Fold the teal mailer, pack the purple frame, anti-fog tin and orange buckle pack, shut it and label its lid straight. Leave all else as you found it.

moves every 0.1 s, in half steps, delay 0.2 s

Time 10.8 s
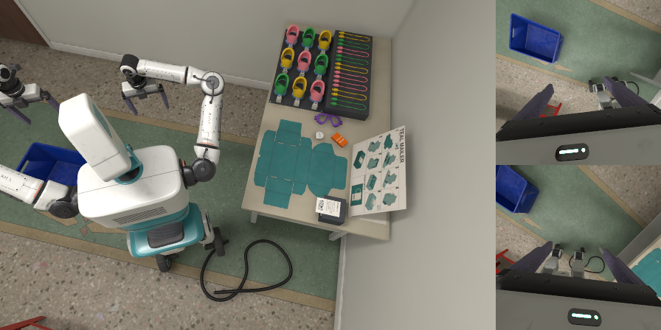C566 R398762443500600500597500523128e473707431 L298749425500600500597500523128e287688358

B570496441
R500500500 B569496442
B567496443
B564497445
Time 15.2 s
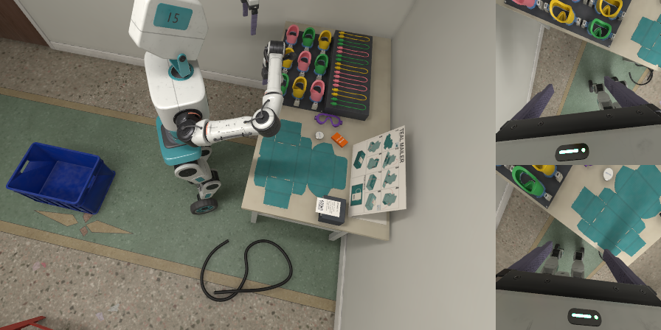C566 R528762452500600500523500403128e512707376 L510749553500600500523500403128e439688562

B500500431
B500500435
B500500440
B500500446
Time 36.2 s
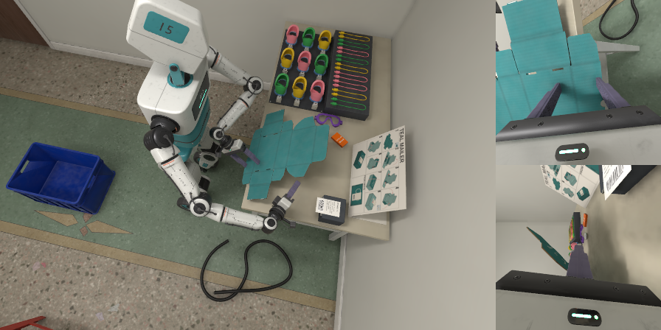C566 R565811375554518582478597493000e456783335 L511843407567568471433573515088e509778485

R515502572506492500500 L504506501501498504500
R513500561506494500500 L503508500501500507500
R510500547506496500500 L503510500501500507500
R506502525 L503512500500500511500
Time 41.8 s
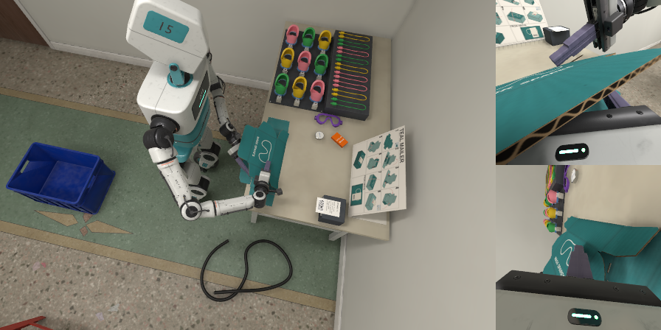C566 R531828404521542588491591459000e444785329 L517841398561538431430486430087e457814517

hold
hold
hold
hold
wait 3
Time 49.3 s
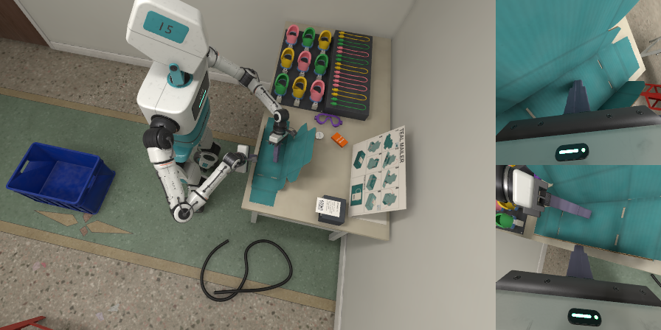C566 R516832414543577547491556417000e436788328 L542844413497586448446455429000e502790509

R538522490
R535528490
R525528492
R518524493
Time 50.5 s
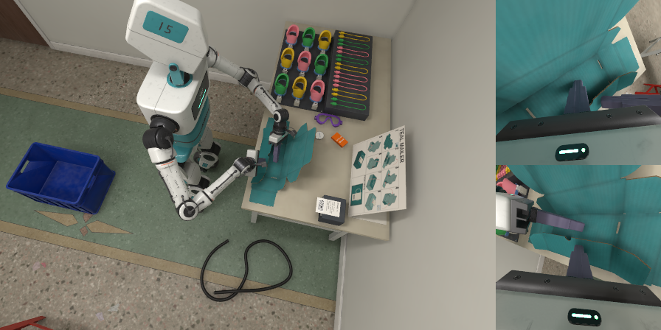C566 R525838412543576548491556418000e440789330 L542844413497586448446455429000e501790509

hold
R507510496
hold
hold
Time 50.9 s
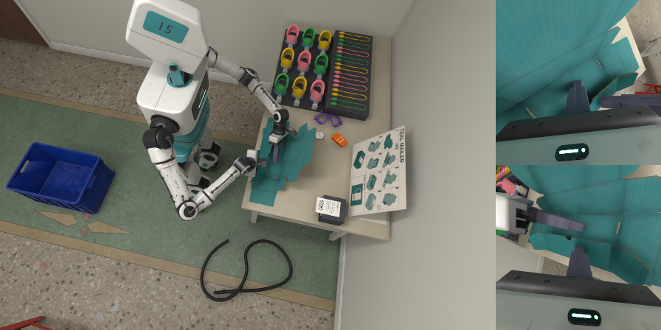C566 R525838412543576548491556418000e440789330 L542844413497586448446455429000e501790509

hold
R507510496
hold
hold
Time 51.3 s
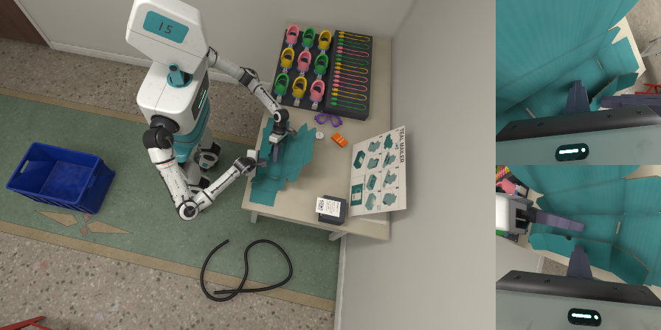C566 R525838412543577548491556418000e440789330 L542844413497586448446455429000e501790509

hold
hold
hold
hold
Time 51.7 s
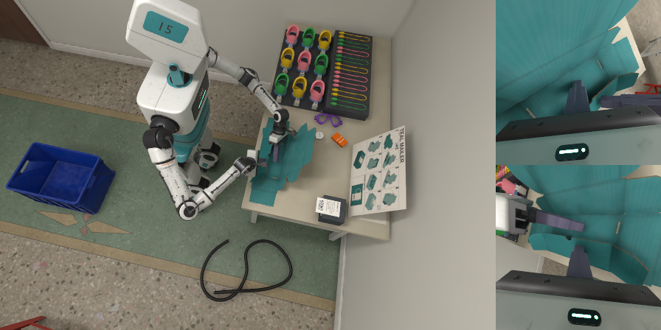C566 R525838412543577548491556418000e440789330 L542844413497586448446455429000e501790509

hold
R490492499
R470478504
R446474511
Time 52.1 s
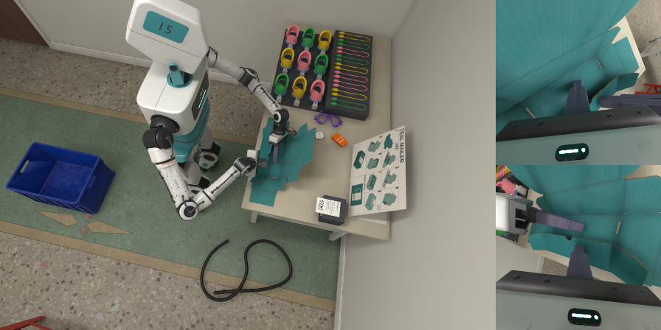C566 R525837412543577547491556418000e440789330 L542844413497586448446455429000e502790509

R428476515497496500510
R436476510490476496508
R452476503482454493512 L493508504
R470472499476438490500 L487484507
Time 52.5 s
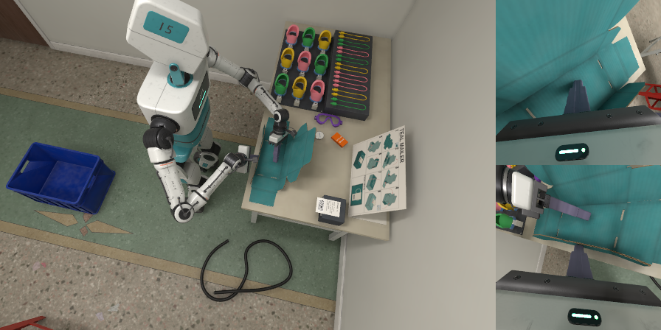C566 R512831414542578547498553415000e435787326 L542844413497586448446455429000e502790509

R483468494472430489515 L482456518503502500515
R496474493469428489500 L483428542500512492500
R506484497470428487510 L483418565497524483533
R513492499470428487500 L486422582496532476500
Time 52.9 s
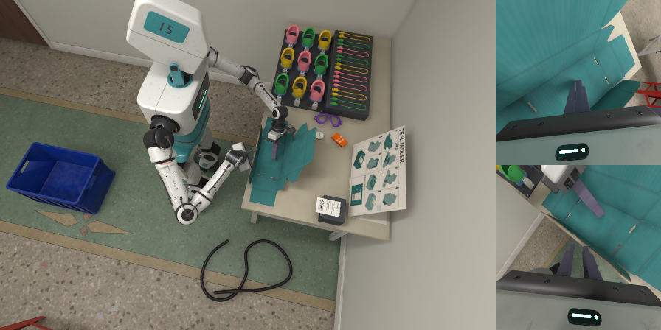C566 R508825413525585547544533417021e444778323 L538836418497586449442457431000e502789515

R516496496469428486509 L486432590496538473540
R520498494469428486500 L488450596497540472540
R521498496470432487505 L491468599497542469540
R518498496476444490500 L493486600497542469532
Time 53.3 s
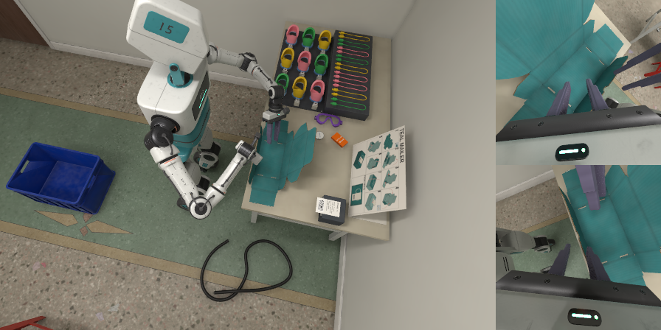C566 R511824412511593536585510448040e459773329 L536821437501585447419470450058e499782535

R511498497483460491500 L496502600496542470538
R506500497490478496500 L497520599496538473500
L498534595497534475517
L500538574499524482500
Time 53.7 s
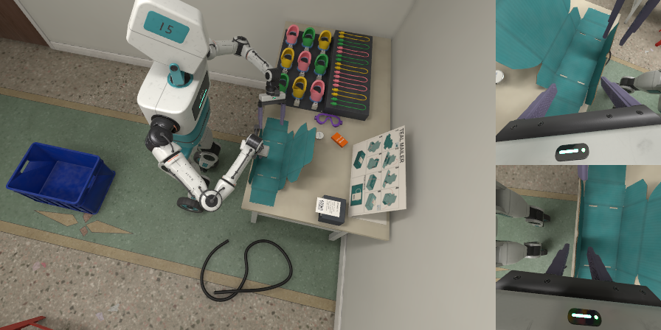C566 R514823412506597525597500477045e466769334 L534821459504583444403490478117e487775556

L501534550500516489500
L501520527500508494500
L500508511
hold
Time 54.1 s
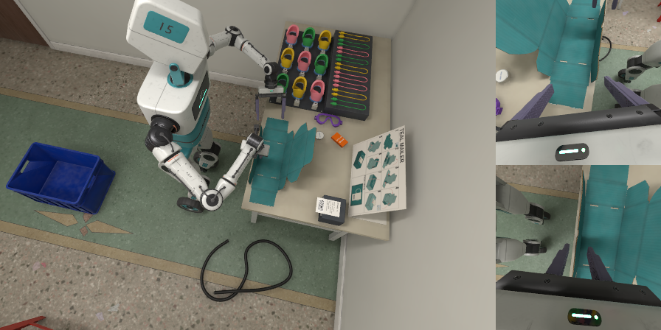C566 R514824412506597525597500477045e466769334 L535827471504582442400499492128e479770563

L501502501
hold
hold
R503522506500498500503 L499514496
R504546513 L499526493500498500500
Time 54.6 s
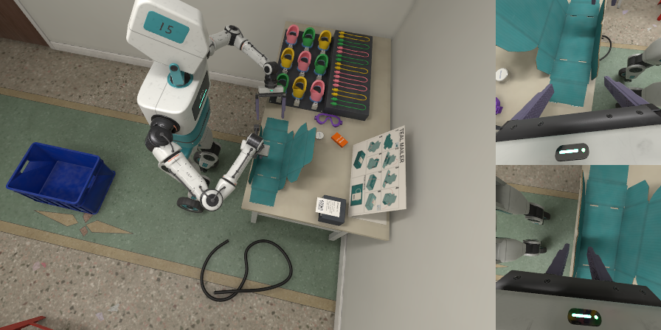C566 R514824412506597525597500477045e466769334 L535828471504582443400499491128e479770563

R506560514500496500500 L500532492500496500500
R506562514500496500492 L500532492500496500500
R508556514 L500532492500496500500
R508548511501500499487 L500532492500496500500
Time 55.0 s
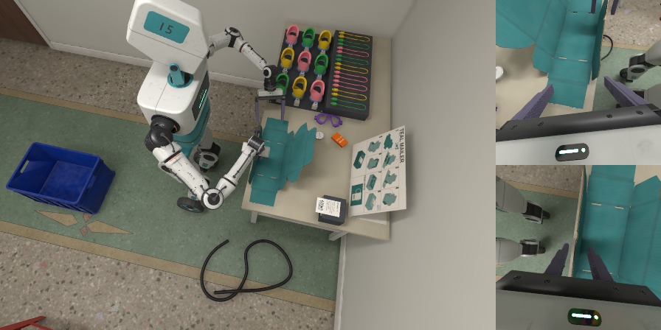C566 R515835414505597525598500479048e466774337 L535834469506582443401499489128e479773562

R507538510 L500532492500496500500
R507530507 L500528494501496499500
R504518504e504500504 L500516497
L500506497500498500500
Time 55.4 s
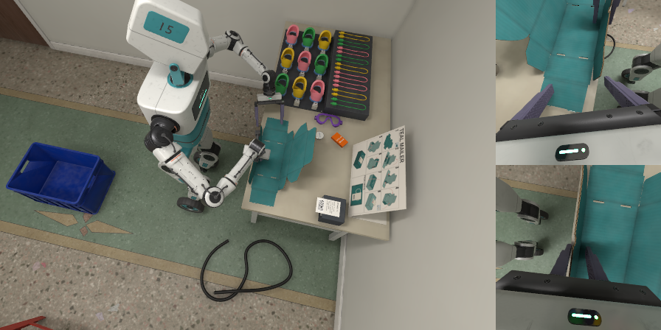C566 R517844417505596526598500480035e466778340 L535841468507582443401500486128e478777560

hold
R499500499500500500465 L500500500
hold
R500500500
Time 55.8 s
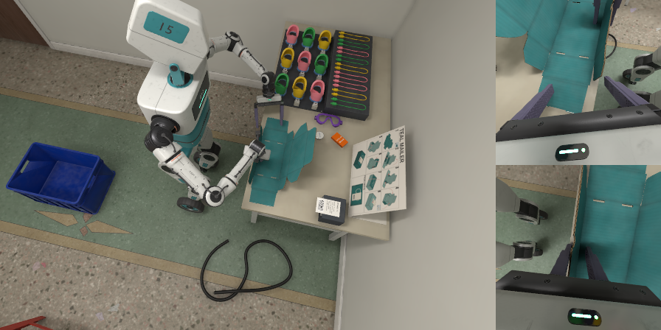C566 R517845417506596526598500480035e467778340 L535842467508582443401500485128e478777560

hold
hold
hold
L504500499
R503500500 L521500493
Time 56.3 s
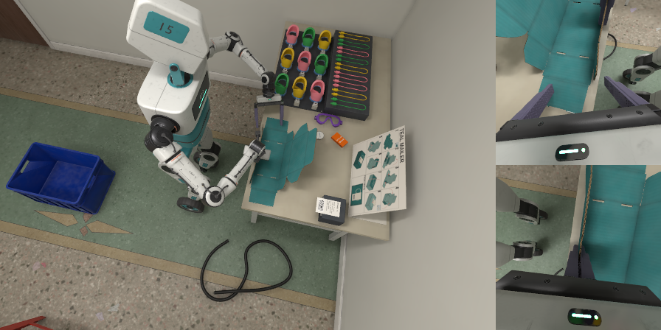C566 R517845417506596526598500480002e467778340 L535842468508582443401500485128e478777560

R504500499 L542502486
L558504482
R503500500 L565504475
L557504466
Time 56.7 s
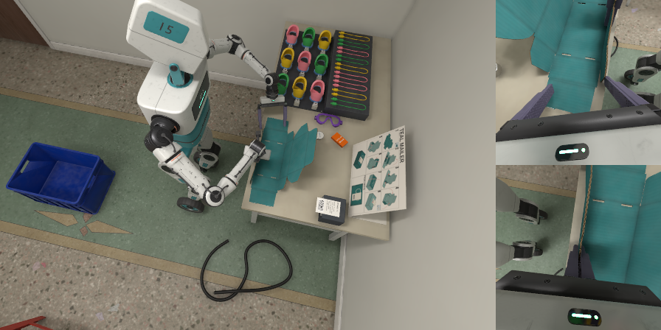C566 R517845417506596526598500479002e467778340 L543842465508582443401499486128e483780555

L543502460500502497500
L526502460500514497500
L511500466500526500478
L493498479500528500500
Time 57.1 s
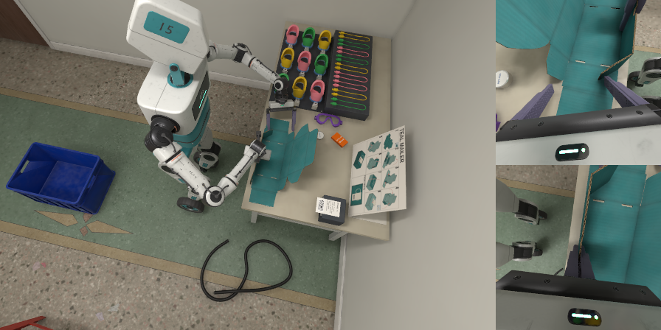C566 R518845417506596526598500479002e467778340 L552843457505582443400500491128e491784544

L480494491500522500460
L473494499500518500460
L470494499500518500460
L470496499500518500469
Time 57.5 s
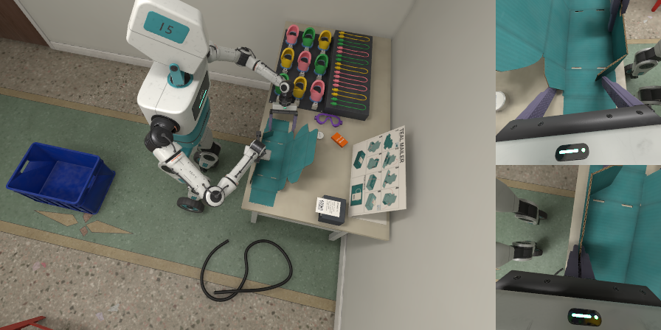C566 R518845417506596526598500479002e467778340 L549842454494582443400500509094e494784540

L473494499500516500500
L483496500500510500500
hold
hold
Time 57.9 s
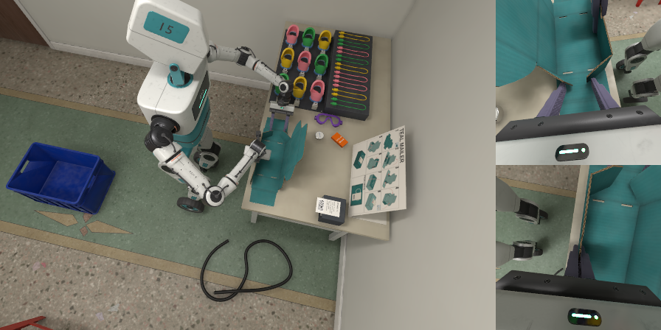C566 R517845417505596526598500480002e467778340 L544841454488582444402500520064e494783540

L500500500499500501488
hold
L500502497500500500495
L497502480e507498493
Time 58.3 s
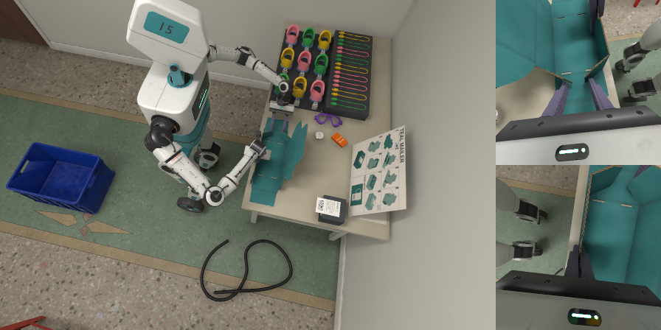C566 R518845417505596526598500480002e467777340 L544841454488582444402499521052e494783540

L493500462
L492498455
R499500501 L492500455
L492500455
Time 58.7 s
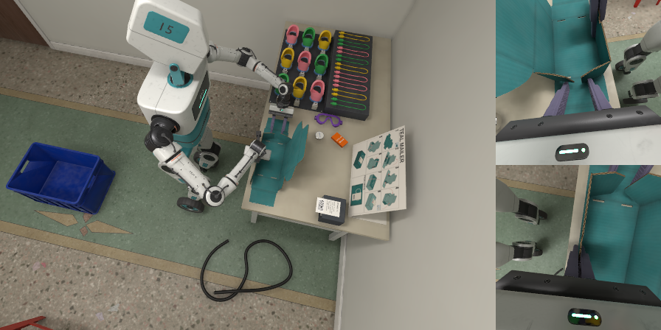C566 R518845416506596526598500479002e467778340 L543841448488582444402499521047e496784537

L492500458500500500519
L490502467
L494504480499500499535
L496508487
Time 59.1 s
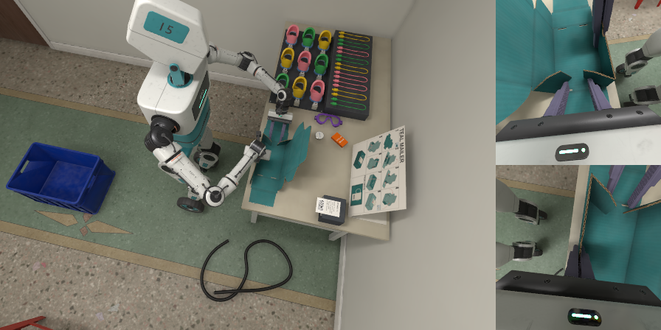C566 R518845416506596526598500479002e467778340 L541841440488582444402499521049e498786532

L497510492500500500524
L496512493
L497512494
hold
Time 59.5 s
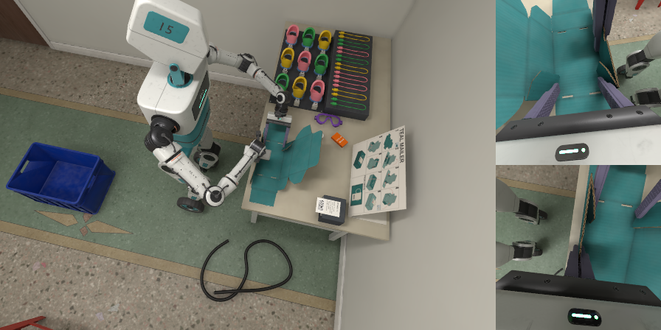C566 R517845417506596526598500480002e467778340 L540842437488582444402500520095e498787531

hold
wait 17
L500502500500500500490
L500502500500500500490
L500502500500500500490
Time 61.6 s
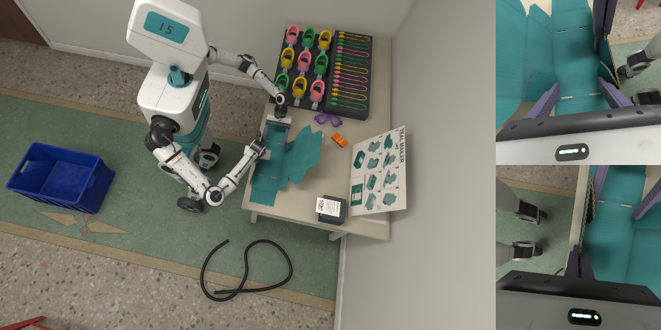C566 R517845417506596526598500480002e467778340 L540843437488582444402500520095e498787531

L500500500501500501490
L500500500501500501490
L500500500500500500490
L500500500500500500490
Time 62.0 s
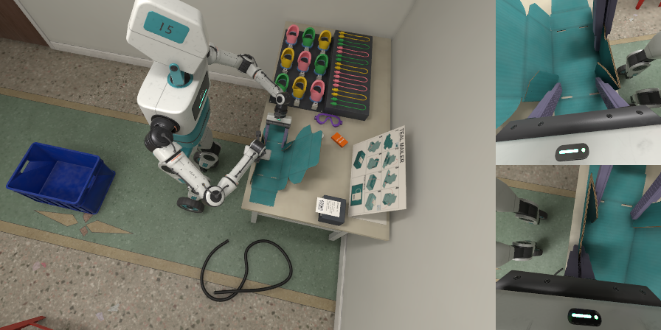C566 R517845417506596526598500480002e467778340 L540843437488582444402500520085e498787531

L499500499500500500460
L499500499500500500490
R500500500 L500500500500500500490
L501500499499500501490
L501500499500500500490
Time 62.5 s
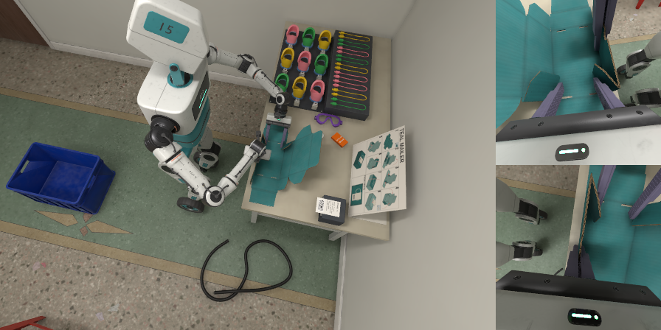C566 R517845417506596526598500480002e467778340 L540843437488582444402500520065e498787531

L500500500500500500490
L500500500500500500460
L500500500500500500460
L500500500500500500490
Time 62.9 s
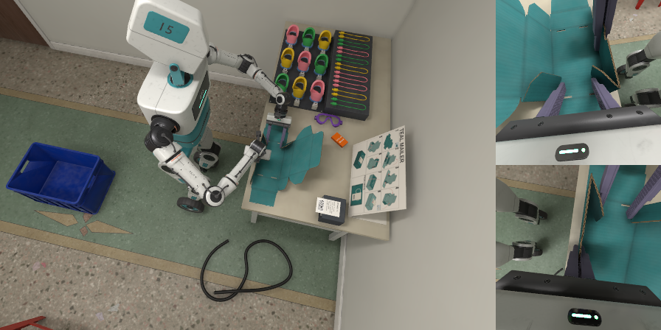C566 R518845417506596526598500479002e467778340 L540843437488582444402500520065e498787531

L500500500500500500490
L500500500500500500490
L500500500500500500472
hold
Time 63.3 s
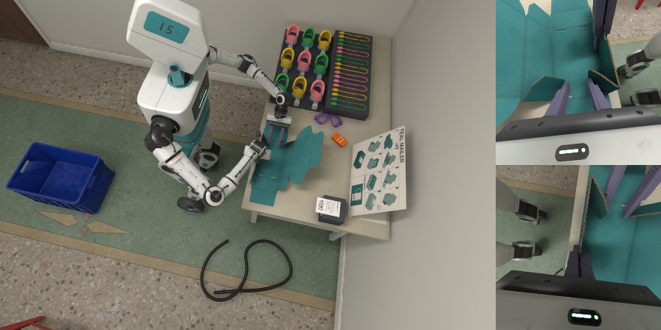C566 R518845417506596526598500479002e467778340 L540843437488582444402500520025e498787531

hold
hold
hold
hold
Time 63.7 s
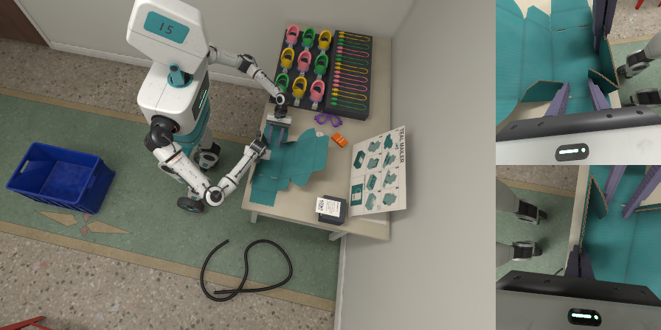C566 R518845417506596526598500479002e467778340 L540843437488582444402500520028e498787531

hold
hold
L496496499
L490488499500498500500
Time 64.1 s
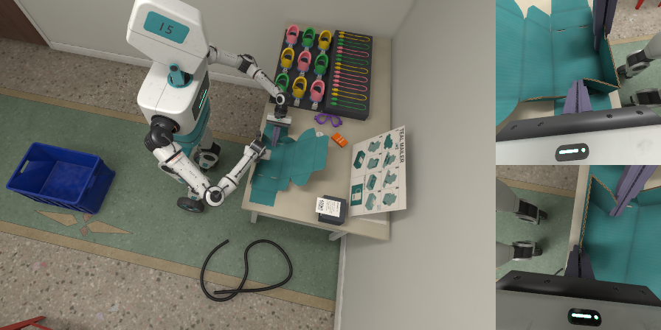C566 R517845417506596526598500479002e467778340 L540843437488582444402500520002e498787531

L490460501508486500500
L494418506521468499500
L499404513527452499508
L497424517521440499500
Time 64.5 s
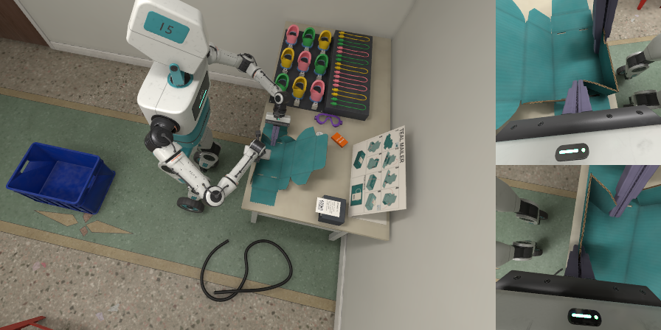C566 R517845417506596527598500481003e467777340 L539837437493585447401499512002e499784533

L499454518513432499517
L497474517506426497500
L497484514503424497509
L497486514501424496500
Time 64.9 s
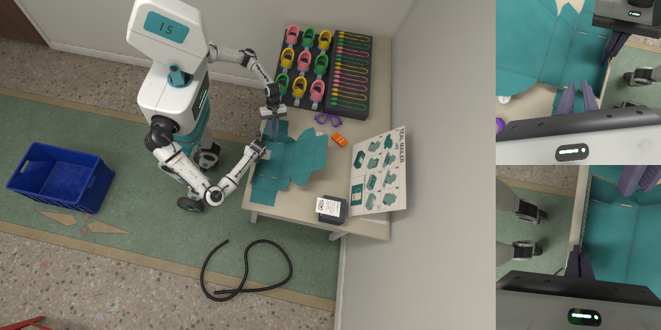C566 R518845417506596526598500480003e467777340 L538823441516591462406503466019e500781534

L500490517499426493509
L503494514494430489500
L511502511487436479507
L520510509477446463500
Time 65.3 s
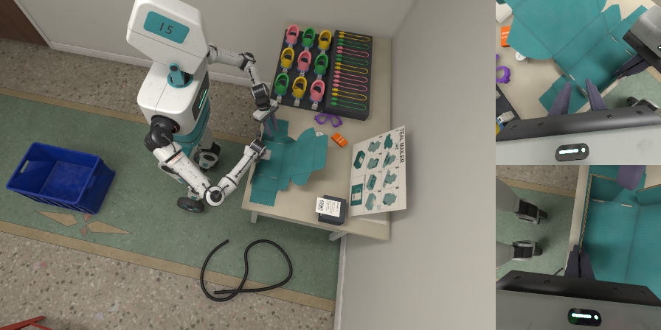C566 R517845417506596526598500480002e467777340 L538820444539589477439506421037e499787528

L518514507475458458504
L516510504479470465500
L513504501486482477500
L507502501493492490500
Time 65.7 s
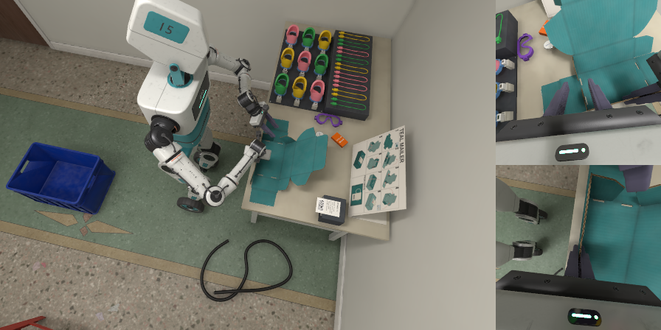C566 R518845417506596526598500480002e467777340 L541822446567573483473502404048e490795529

L503502503499496496500
hold
hold
hold
